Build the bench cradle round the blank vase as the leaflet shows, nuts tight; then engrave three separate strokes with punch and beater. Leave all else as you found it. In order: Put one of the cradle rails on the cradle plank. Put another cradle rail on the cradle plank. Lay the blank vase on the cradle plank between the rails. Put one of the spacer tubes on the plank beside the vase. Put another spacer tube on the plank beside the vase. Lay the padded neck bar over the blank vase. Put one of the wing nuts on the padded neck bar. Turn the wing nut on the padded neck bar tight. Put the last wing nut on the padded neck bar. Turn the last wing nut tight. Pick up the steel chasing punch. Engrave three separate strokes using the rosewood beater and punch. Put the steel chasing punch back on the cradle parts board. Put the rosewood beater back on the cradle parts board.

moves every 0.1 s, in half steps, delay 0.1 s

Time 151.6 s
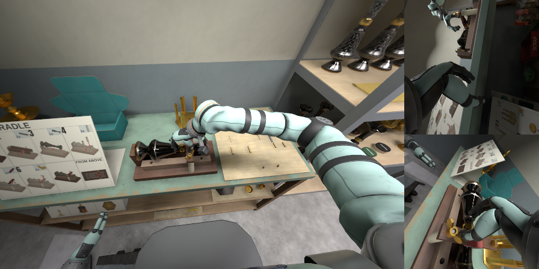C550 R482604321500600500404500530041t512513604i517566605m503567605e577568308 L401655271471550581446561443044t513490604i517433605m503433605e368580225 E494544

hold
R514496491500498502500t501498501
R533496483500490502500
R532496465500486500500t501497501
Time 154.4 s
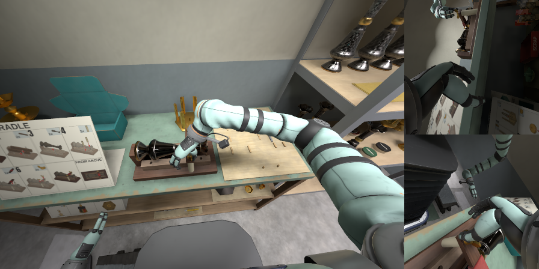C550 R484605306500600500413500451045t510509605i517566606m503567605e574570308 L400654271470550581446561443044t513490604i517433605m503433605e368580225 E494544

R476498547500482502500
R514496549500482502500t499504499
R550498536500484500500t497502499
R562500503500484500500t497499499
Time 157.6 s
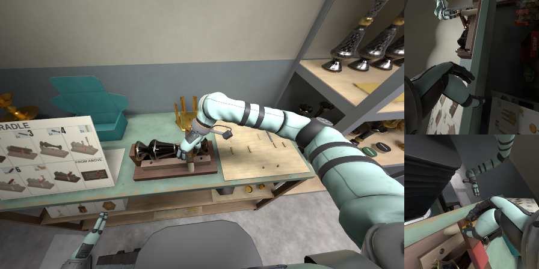C550 R489605313501600500412501452016t509523603i518548603m503557604e578569307 L400654271471550581446561443044t513490604i517433605m503433605e368580225 E494544

R496496492500566500500t507515496m500491498
R494496492500564502500t506514497i500501501m500493499
R494496492500562502500t506511498i500504502m500494499
R494496494500560502500t507510498i500506502
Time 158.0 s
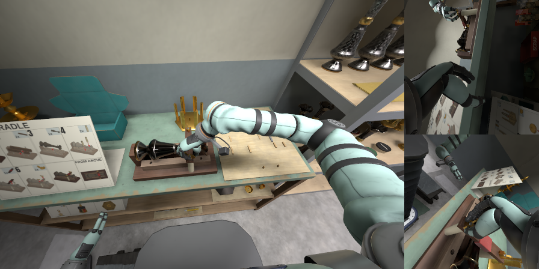C550 R489605312501600500400501500013t506525603i518543601m504557605e584569305 L400654271470550581446561443044t513490604i517433605m503433605e368580225 E494544

R494496496500558502500t509508499i500506502m499495499e492506500
R496496496500554500500t510506500i500505502m499496499
R496496496500550500500t511504500i500504501m499497499
R496498498500548500500t511503501i500503501
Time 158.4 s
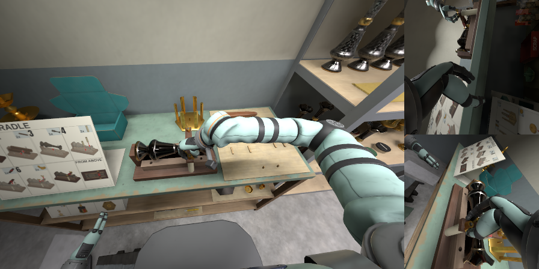C550 R488605312500600499409501541017t501524603i518550604m505557606e583569306 L400654271471550581446561443044t513490604i517433605m503433605e368580225 E494544

R496498498502548500500t513503501
R496496498502546500500i500502501
R498496498500542500500t515503502
R498496500502540498500
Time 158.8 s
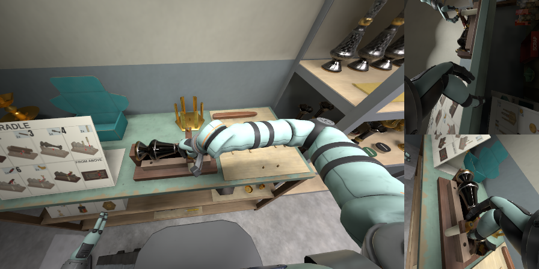C550 R487605312500600499427500569020t497522602i518553605m506557605e578569308 L400655271471550581446561443044t513490604i517433605m503433605e368580225 E494544

R498496500502540498500t516503502i500501500m497498500
R500496500502540500500
R502496500502530500500
R502496500500516500500
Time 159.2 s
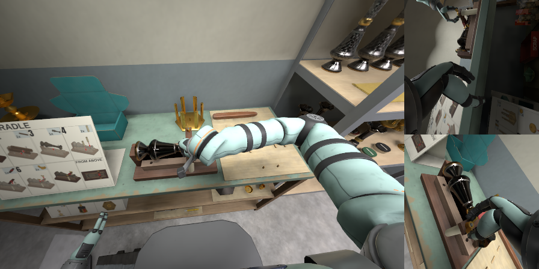C550 R487605312500600500448500586022t495521602i518554605m506557606e572567310 L401655271471550581446561443044t513490604i517433605m503433605e368580225 E494544

hold
R504498500502506498500
R504498500502506498500
Rt515503502m498498499
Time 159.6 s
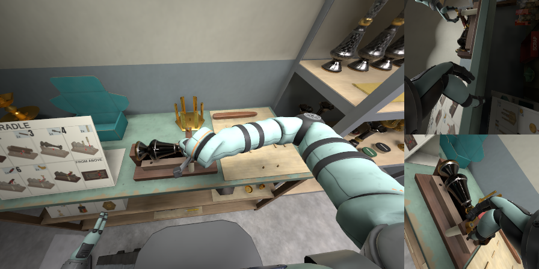C550 R487605313500600500452500588022t494521602i518554605m506557606e571567310 L401655271471550581446561443044t513490604i517433605m503433605e368580225 E494544

R504498500500490498500i500501500
R504498502500462498500t515501502i500504500m498500499
R506498500500444498500t514498502i500506500m498503500
R508498498500436500500m498504500
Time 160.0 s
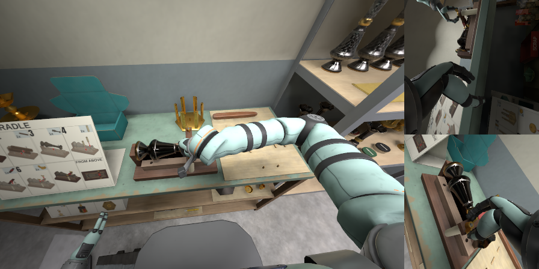C550 R487605313500600500440501580023t497520603i518555605m506556605e574568309 L401655271471550581446561443044t513490604i517433605m503433605e368580225 E494544

R506498498500432500500t511498501m498505500
R506496498500434500500t512497501e530502489
R506488498500448500500t511498501
R504478498500462502500t508499500m499500500
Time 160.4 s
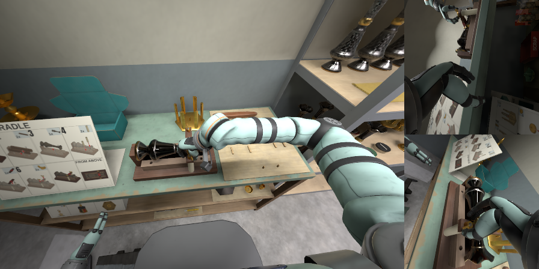C550 R488605313501600500408501540030t510518604i518560605m504561605e582568306 L400654271471550581446561443044t513490604i517433605m503433605e368580225 E494544

R504466498500478502500m500499500
R504454498500492500500t501500500
R502460498t496500500
Rt495501500
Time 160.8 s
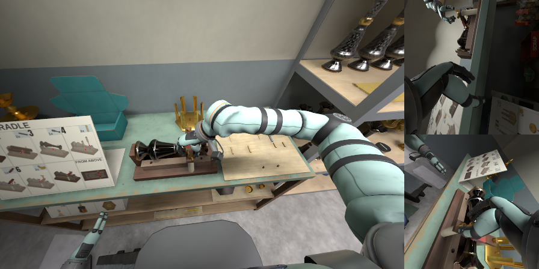C550 R488598313501600500403501522031t518517604i518560605m503561605e584563307 L400654271471550581446561443044t513490604i517433605m503433605e368580225 E494544

hold
hold
R541492468487504521500t499500500
R577492438476508543500
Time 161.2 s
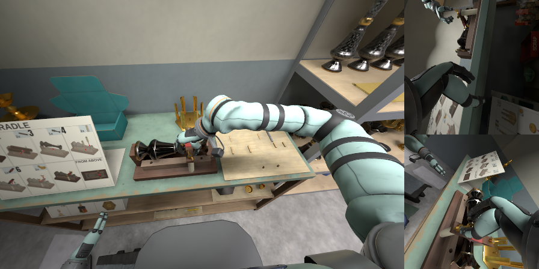C550 R488596313501600500403501522030t513518604i518560605m503561605e584562307 L401654271471550581446561443044t513490604i517433605m503433605e368580225 E494544

R587510426474508551500
R581532424472508553500
R573546421470508553500e597554340
R564550417472508551500e575546333
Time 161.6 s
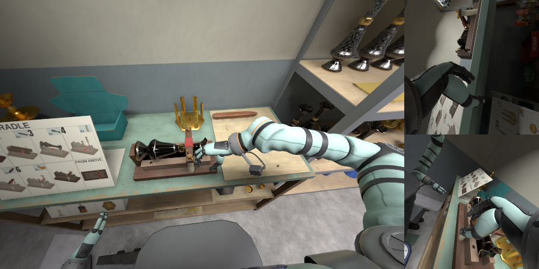C550 R504599298466592482409472531030t513518604i518560605m503561605e611573283 L400654271471550581446561443044t513490604i517433605m503433605e367580225 E494544

R558550407474508549500e548548322
R552546406476508545500e520556317
R533528438485506527500
R511508479494502510500
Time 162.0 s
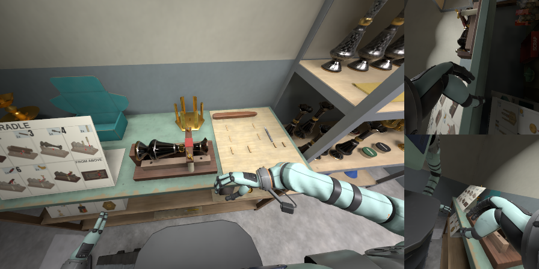C550 R517609279434568469426449544030t513518604i518560605m503561605e623584245 L400654271471550581446561443044t513490604i517433605m503433605e368580226 E494544

R502500498
hold
hold
B500495500
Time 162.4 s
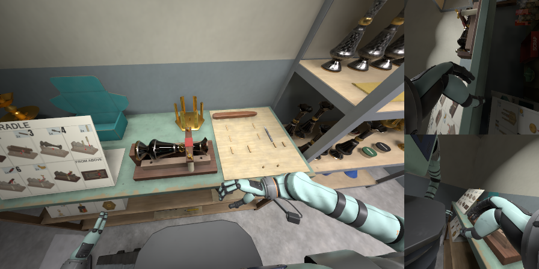C550 R518610276431565468429447546030t513518604i518560605m503561605e623586239 L400654271471550581446561443044t513490604i517433605m503433605e368580226 E494544

B500485500
B500474500
R512500499 B500465500
B500456500
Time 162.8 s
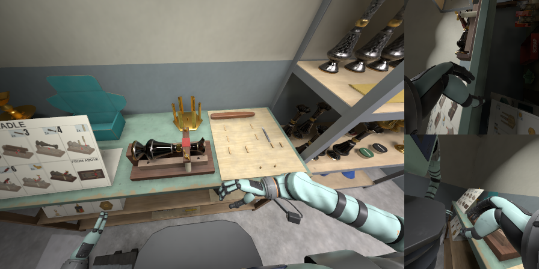C550 R519610276431565467428447546030t513518604i518560605m503561605e626585239 L402655272471550581446562443044t513490604i517433605m503433605e370580226 E494544

B500448500
B500442500
B500438500
B500435500
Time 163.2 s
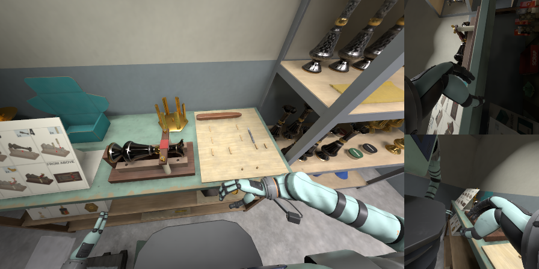C550 R518610276431565467429447546030t513518604i518560605m503561605e624586239 L401654272471550581446561443044t513490604i517433605m503433605e368580226 E494544

B499435500
B499435499
B500438499
B500442500
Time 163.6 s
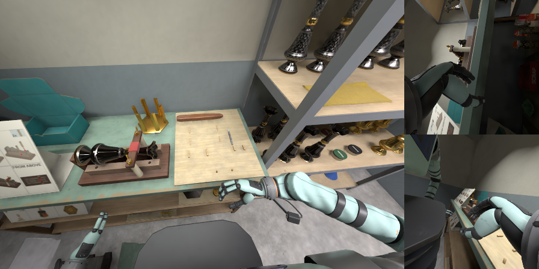C550 R518610276431565467429447546030t513518604i518560605m503561605e623586239 L400654271470550581446561443044t513490604i517433605m503433605e367580226 E494544

B500448500
B500455500
B500464500
B500474500
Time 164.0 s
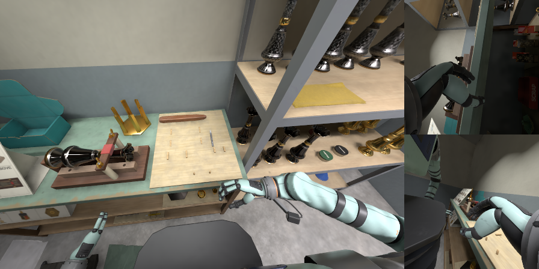C550 R518610276431564467429447546030t513518604i518560605m503561605e622586239 L400654271470550581445561443044t513490604i517433605m503433605e366580225 E494544

B500484500
hold
hold
hold
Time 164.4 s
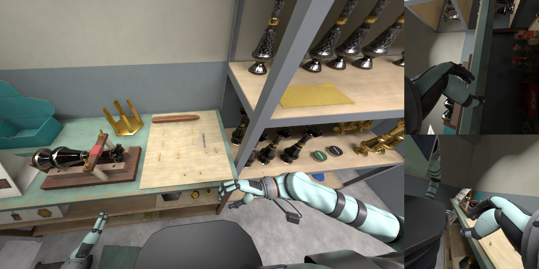C550 R517610276431564467429447546030t513518604i518560605m503561605e622586240 L399654271470550581446561443044t513490604i517433605m503433605e366580226 E494544

hold
hold
hold
R502504500e498512496 L502502498e499506482
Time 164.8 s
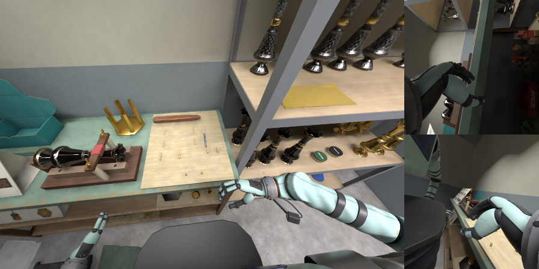C550 R518610276431565467429447546030t513518604i518560605m503561605e623586239 L400654272471550581446561443044t513490604i517433605m503433605e368580226 E494544

R500518500e491534488 L500518498e500518458
R498534498498500500500e489552484 L500536498e502534448
R500546498e489558486 L500546498498500500500e506546448
R502546500e494554490 L500544498e506546458
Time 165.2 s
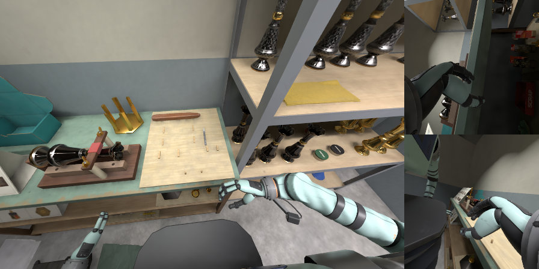C551 R518611275431564467429447546030t513518604i518560605m503561605e622588236 L401655270470550581446561442044t513490604i517433605m503433605e368580217 E494544

R502540500e496548496 L500538498e507542468
R500536498e498544496 L500536500e507542470
R500530498e500540498 L500530500502500500500e507538470
R500518498502500500500e504532502 L500516500e505528472
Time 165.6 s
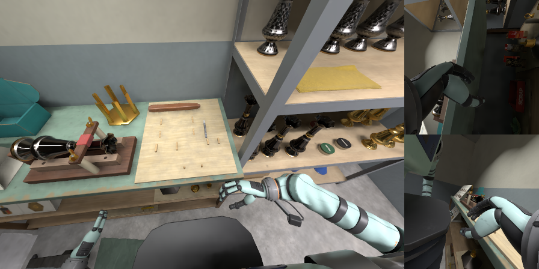C553 R519610269431564467429447546030t513518604i518560605m503561605e621589228 L401654264470551581446560442044t513490604i517433605m503433605e370579203 E494544

Re504516502 L500502500502500500500e505512476
R500496498
hold
hold
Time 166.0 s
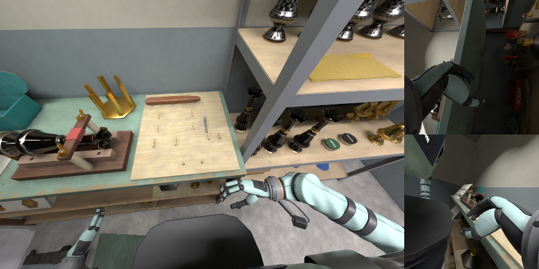C555 R519606266431565467429447546030t513518604i518560605m503561605e622586225 L401650261470551581446561442044t513490604i517433605m503433605e372576195 E494544

hold
E505499
E525495
E557490
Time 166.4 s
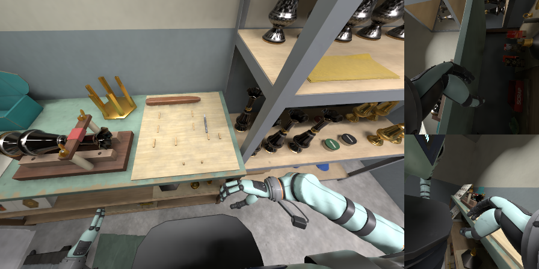C555 R519606266431565468429447546030t513518604i518560605m503561605e622587225 L401651262471550581445561443044t513490604i517433605m503433605e372577196 E494544

E590484
E614480
E622478
E613480
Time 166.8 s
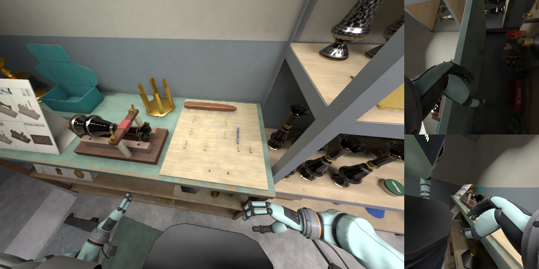C551 R529607256424565491447447566030t513518604i518560605m503561605e614588185 L416652289498550586430561463044t513490604i517433605m503433605e367578236 E513541

E587484
E552491
hold
hold
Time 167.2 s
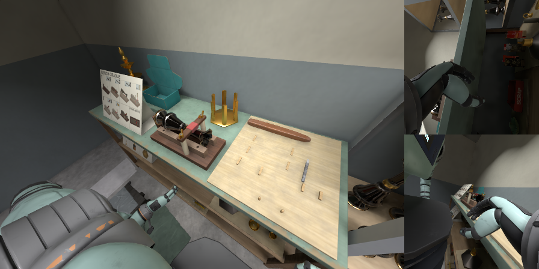C545 R537609239427565522478447582030t513518604i518560605m503561605e586590140 L447654315533550580421561494044t513490604i517433605m503433605e381580287 E537537

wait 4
Li500499500
Lt500502501i500496501m500505498
Lt500509501i498488501m500518489
Lt500516500i497483499m501528474
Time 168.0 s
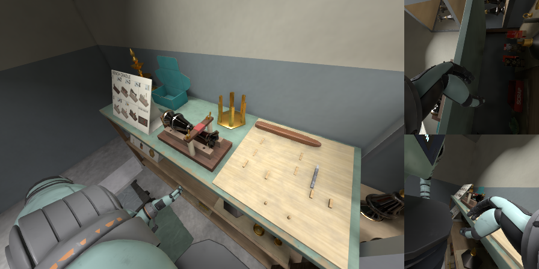C544 R538609238428565525481447583030t513518604i518560605m503561605e583590137 L450654317535550579421561496045t513490604i517432606m503433605e383580290 E538536

Lt500518498i496483497m502523466
Lm502514472
hold
Li499498500m500502494
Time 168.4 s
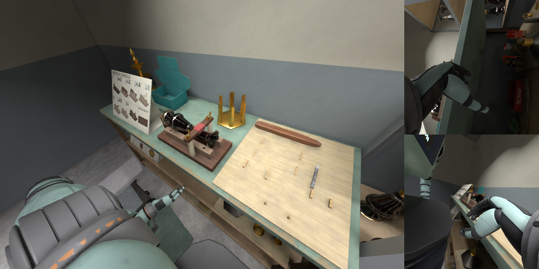C544 R538609238428565525481447583030t513518604i518560605m503561605e583590137 L450654317535550579421561496057t513507604i514413604m505462571e383580290 E538536

Lm500500495
L500490494502502498500t500494501i499506501
L505450476502508486500t500490498i500514495
L509408458501514476500t500486493i500513494
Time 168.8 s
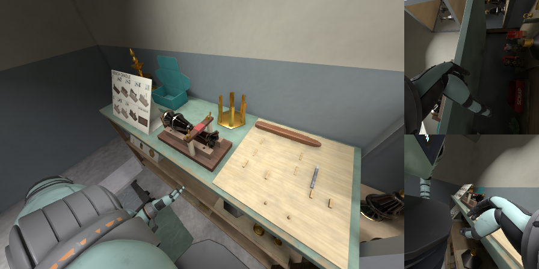C544 R538609238428565524481447583030t513518604i518560605m503561605e583590137 L450653316536550579421562497059t513509603i513412604m505463563e383580290 E538536

L512390454503516472500t500486487i500512487
L521388457505516468500t500489488i500510490
L535390469505514466500t501489493i501510494
L547392480505512468500t500490497i501510498
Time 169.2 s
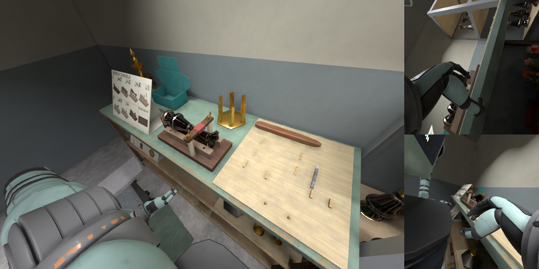C544 R538610238428565525481447583030t513518604i518560605m503561605e583590138 L454631307553540575435576506032t513492593i513430593m505463563e380568291 E538536

L560396496507510468500t501489499i501510500
L572402509509506468500t500498499i500502499m500500499
L581410521509504472500t500494498i501505497m500500498e521518529
L585416529507502474500t500502500i500503500m500501500
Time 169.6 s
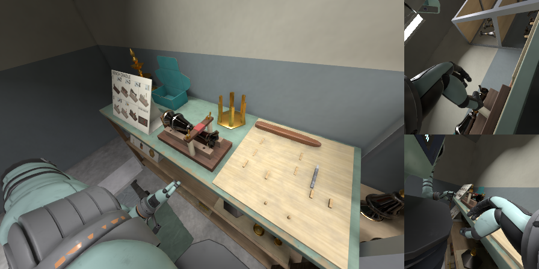C544 R538610238428565525481447583030t513518604i518560605m503561605e583590137 L467609306565523572455588513016t514481590i514441591m505463563e380565295 E538536

L587422535507500474500t500500501m500500501
L587424537507498476500t501499501m500500501
L589424537507498478500t501497500
L589426539505498480500t500495498i501505498m500500499
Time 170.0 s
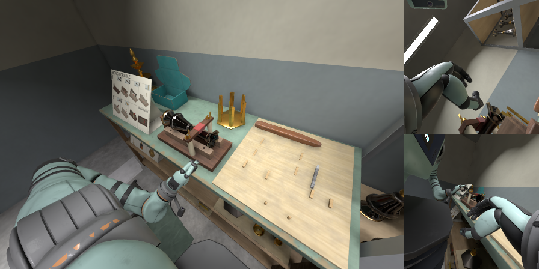C544 R538609238428565524481447583030t513518604i518560605m503561605e583590137 L487591314568506573472594518015t514481591i514444591m505463562e387574301 E538536

L589426541506498488500t500499500i500501500m499500500e566550544
L588424543506500496500t500499500i500499500m499500500e570530554
L586424547504500506500m500500501e566508558
L584424551503500518500e564484564
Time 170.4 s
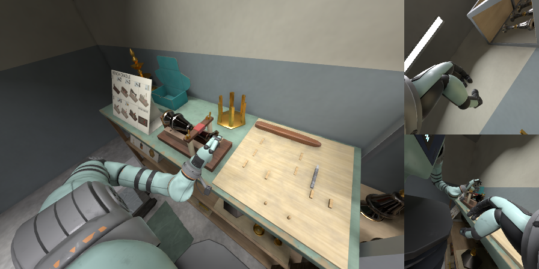C544 R538609238428565524481447583030t513518604i518560605m503561605e583590137 L506575324567496575481596522011t514478590i515445591m505463562e400586310 E538536

L578426553503500534500e554444570
L570430552502500548500e545410572
L562442542500500556500e538386567
L557458532498502558500
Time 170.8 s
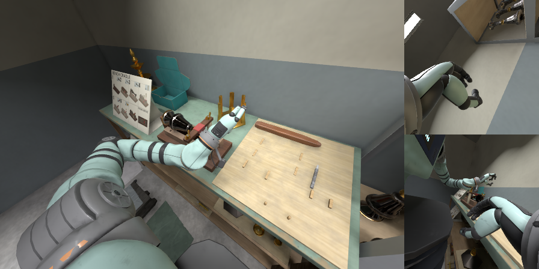C544 R538610238428565525481447583030t513518604i518560605m503561605e583590137 L524560337565510575459588523011t514477590i514443591m505464563e413576325 E538536

L559472520496504558500
L566486508492506556500
L574502493488506556500
L579518481486508557500
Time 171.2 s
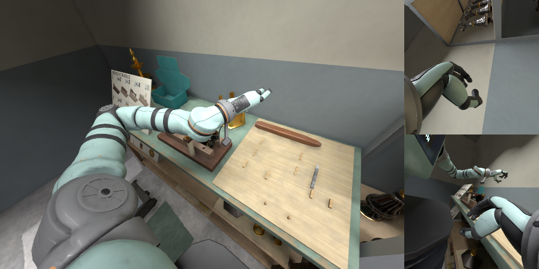C544 R537609238428565525481447583030t513518604i518560605m503561605e583590137 L538556342556539573427565522011t514477590i514443591m505463563e424554335 E538536

L585532469482510557500
L589544457480510555500
L588552449480510551500e630464499
L588560445478512549500
